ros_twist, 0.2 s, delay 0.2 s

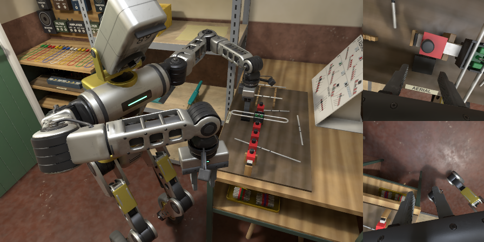R 455 -50 1011, 0 0 -100, -54 -84 0, 35. L 245 460 884, 0 0 -100, 48 -88 0, 57. Base. Camera 743 -359 1547, -60 52 -61, 68 73 -5

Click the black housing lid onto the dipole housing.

right_twist: {linear: {x: 0.000, y: 0.000, z: 0.000}, angular: {x: 0.00, y: 0.00, z: 0.00}}
right_gripper: {position: 0.035}
left_twist: {linear: {x: 0.000, y: 0.000, z: -0.086}, angular: {x: 0.00, y: 0.00, z: 0.00}}
left_gripper: {position: 0.058}
cmd_vel: {linear: {x: 0.000, y: 0.000}, angular: {z: 0.00}}
